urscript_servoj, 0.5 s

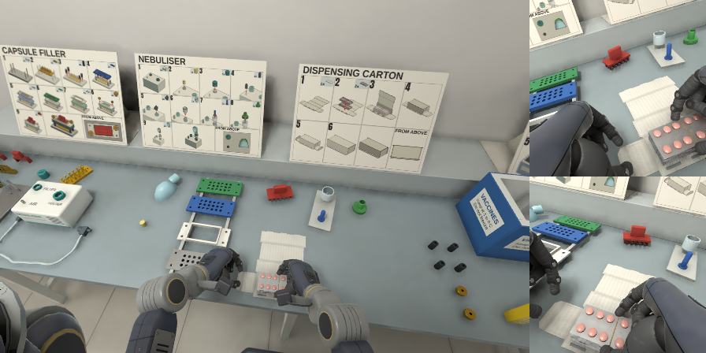R joints 11 -28 -28 109 6 -41 16, 331 0 832, 0 49 -87, 100 0 0, 25, tips 15 19 124, 15 75 125, 6 45 63, -10 43 56, -22 41 51. L joints 18 -30 -11 116 26 -55 -12, 332 109 846, 0 -41 -91, -100 1 0, 11, tips 15 -28 124, 16 -65 125, 6 -44 74, -10 -41 66, -21 -39 59. Torso joints 654. Base. Camera 108 10 1512, 65 8 -76, 13 -99 0
servoj([0.1924, -0.4839, -0.4873, 1.8990, 0.1076, -0.7158, 0.2807]) # right
rq_move(187) # right
set_thumb([0.015, 0.019, 0.124]) # right
set_index([0.015, 0.075, 0.125]) # right
set_middle([0.006, 0.045, 0.063]) # right
set_ring([-0.010, 0.043, 0.056]) # right
set_little([-0.022, 0.041, 0.051]) # right
servoj([0.3226, -0.5189, -0.1890, 2.0326, 0.4488, -0.9544, -0.2033]) # left
rq_move(225) # left
set_thumb([0.015, -0.028, 0.124]) # left
set_index([0.016, -0.065, 0.125]) # left
set_middle([0.006, -0.044, 0.074]) # left
set_ring([-0.010, -0.041, 0.066]) # left
set_little([-0.021, -0.039, 0.059]) # left
set_torso([0.654])
set_base([0.000, 0.000, 0.0000])

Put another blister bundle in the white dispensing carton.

servoj([0.1899, -0.4828, -0.4842, 1.9008, 0.1110, -0.7205, 0.2774]) # right
rq_move(167) # right
set_thumb([0.015, 0.013, 0.124]) # right
set_index([0.015, 0.081, 0.125]) # right
set_little([-0.021, 0.041, 0.051]) # right
servoj([0.3161, -0.5168, -0.2857, 1.9010, 0.3782, -0.8019, -0.1647]) # left
rq_move(223) # left
set_index([0.015, -0.066, 0.125]) # left
set_base([0.000, 0.000, -0.0001])
